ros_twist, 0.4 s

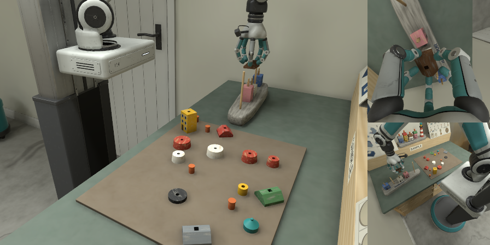R 530 354 1014, 0 -1 -100, -17 99 -1, 58, tips 0 -38 147, 29 -9 145, 20 27 144, -23 32 147, -31 -10 145. Base. Camera 741 -794 1292, -36 82 -44, 91 41 1

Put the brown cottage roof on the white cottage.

twist: {linear: {x: 0.010, y: 0.053, z: -0.078}, angular: {x: 0.00, y: 0.00, z: 0.20}}
gripper: {position: 0.044}
thumb: {thumb_x: 0.000, thumb_y: -0.008, thumb_z: 0.002}
index: {index_x: 0.009, index_y: -0.003, index_z: 0.003}
middle: {middle_x: 0.005, middle_y: 0.010, middle_z: 0.004}
ring: {ring_x: -0.005, ring_y: 0.007, ring_z: 0.002}
little: {little_x: -0.009, little_y: -0.003, little_z: 0.003}
cmd_vel: {linear: {x: 0.000, y: 0.000}, angular: {z: 0.000}}
